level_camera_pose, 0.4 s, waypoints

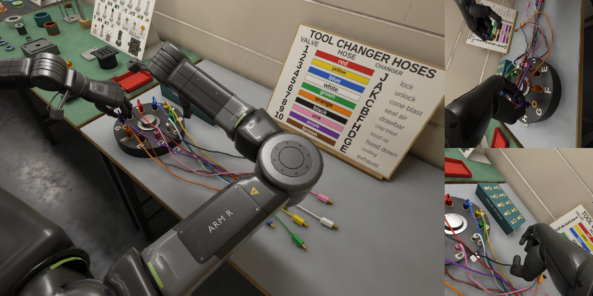R -74 483 592, 3 100 0, 35 -1 94, 14, tips 17 26 107, 17 68 108, 6 43 74, -10 40 66, -22 39 60. L -310 551 653, 0 94 35, -100 3 -7, 8, tips 14 -33 124, 23 -57 125, 6 -55 125, -10 -43 56, -22 -42 51. Base. Camera 645, 0 73 68, 100 0 0
R482621398503600500535499594014t500500500i500500500m500500500r500500500l500500500 L423638413500594535400503493008t500500500i500500500m500500500r500500500l500500500 B500500500

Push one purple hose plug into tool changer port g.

R481621400500600500536500593014t500501499l501500500 L423638413500594535400503493000t502490497i498508497m500503499l501500500
